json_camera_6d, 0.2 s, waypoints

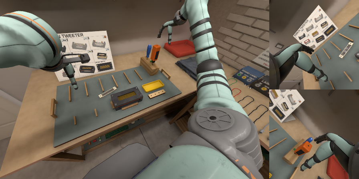R 181 -311 555, -7 64 77, -48 -69 54, 81, tips 13 -10 103, 18 89 104, 3 90 105. L -239 -43 351, -7 64 77, 51 68 -52, 81, tips 13 10 103, 18 -89 104, 3 -90 105. Base. Camera 515, 7 -64 -77
{"right": {"position": [0.181, -0.311, 0.555], "rotation": [-0.876, 0.328, -0.354, -0.478, -0.695, 0.538], "gripper": 0.081, "thumb": [0.013, -0.010, 0.103], "index": [0.018, 0.089, 0.104], "middle": [0.003, 0.090, 0.105]}, "left": {"position": [-0.239, -0.043, 0.351], "rotation": [0.856, -0.356, 0.375, 0.513, 0.682, -0.521], "gripper": 0.081, "thumb": [0.013, 0.010, 0.103], "index": [0.018, -0.089, 0.104], "middle": [0.003, -0.090, 0.105]}, "base": [0.000, 0.000, 0.000]}

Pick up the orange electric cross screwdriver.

{"right": {"position": [0.160, -0.338, 0.587], "rotation": [-0.881, 0.316, -0.352, -0.467, -0.699, 0.541], "gripper": 0.070, "thumb": [0.013, 0.003, 0.105], "index": [0.018, 0.079, 0.106], "middle": [0.003, 0.084, 0.105]}, "left": {"position": [-0.239, -0.044, 0.351], "rotation": [0.856, -0.357, 0.375, 0.513, 0.683, -0.521], "gripper": 0.081, "thumb": [0.013, 0.010, 0.103], "index": [0.018, -0.089, 0.104], "middle": [0.003, -0.090, 0.105]}, "base": [0.000, 0.000, 0.000]}
